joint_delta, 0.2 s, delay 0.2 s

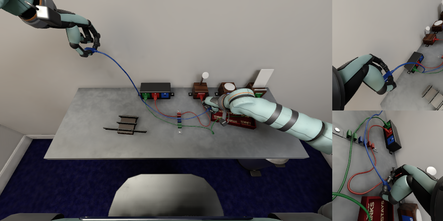R joints 38 62 -46 118 60 -67 37, 471 -207 42, 12 -17 -98, 75 66 -2, 2, tips 16 28 91, 16 48 91, 5 38 52. L joints -41 133 68 113 118 -63 61, 461 202 347, -1 -6 -100, -97 26 0, 5, tips 16 -26 91, 17 -50 91, 6 -38 53. Torso joints 245. Base. Head 0 50. Camera 132 0 557, 54 0 -84, 0 -100 0

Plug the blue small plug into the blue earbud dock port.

R509607486416737687082498t501510496i501492495 L448542477543366580555495t501490496i501509495m500500500 B500500500
